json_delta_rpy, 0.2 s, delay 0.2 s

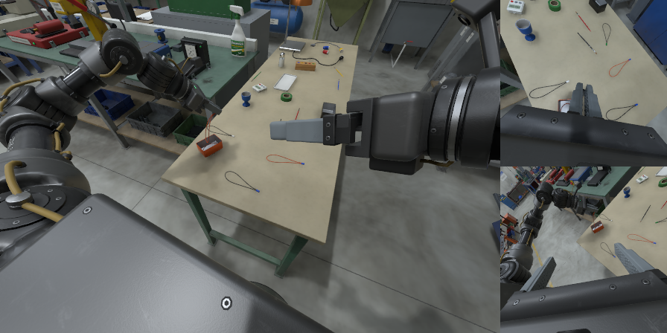R 334 53 400, 28 81 -52, 83 -47 -29, 110. L 559 391 187, 55 -40 -73, -58 -81 0, 6. Camera 119 35 558, 56 29 -77, 46 -89 0

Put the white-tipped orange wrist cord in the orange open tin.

{"left": {"position": {"x": 2.1, "y": 1.4, "z": 0.1}, "rotation": {"roll": 0.0, "pitch": -0.2, "yaw": 0.1}, "grip": 0.00}}
